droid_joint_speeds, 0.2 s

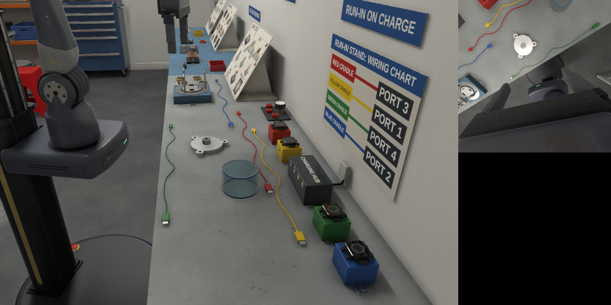R joints -8 5 84 0 91 8, 395 47 1184, 0 0 -100, 0 -100 0, 110. Torso joints 508. Base. Camera 677 -909 1379, -13 87 -47, 99 15 0

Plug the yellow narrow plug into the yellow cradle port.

[-0.01, 0.00, 0.00, 0.00, 0.00, 0.01, 0.00, 0.000, 0.157, -0.221, 0.32]
